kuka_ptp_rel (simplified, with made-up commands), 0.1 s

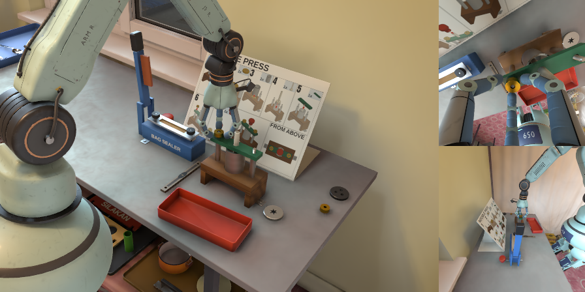R joints 11 25 110 2 37 132, 438 -92 911, 0 0 -100, -82 -58 0, 36, tips 0 -26 146, 22 13 146, -22 13 146. Torso joints 273. Base. Camera -400 -683 1586, 67 47 -58, 60 -80 5

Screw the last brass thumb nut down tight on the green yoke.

PTP_REL {A1 0.02, A2 -0.54, A3 -0.11, A4 -0.03, A5 0.66, A6 0.02}
GRIP(35.8)
